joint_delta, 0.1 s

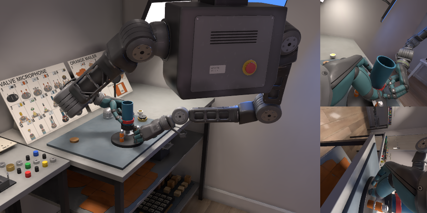R joints 16 16 -70 93 37 -24 -81, 358 167 37, 67 40 -62, -50 87 1, 4, tips 14 34 125, 15 62 125, 6 44 74, -10 40 66. L joints 27 40 -37 74 108 -85 -36, 425 205 118, -68 -38 -63, -49 87 0, 35, tips 15 -12 124, 15 -79 125, 6 -45 64, -10 -42 56. Torso joints 503. Base. Camera -975 498 738, 89 -28 -37, -29 -96 3

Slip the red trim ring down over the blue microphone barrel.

R500499496488503496500501t506500501i501500500m500500499r500500500 L497494498489495503489485t501487499i501512499r500500501 T499 B500500500
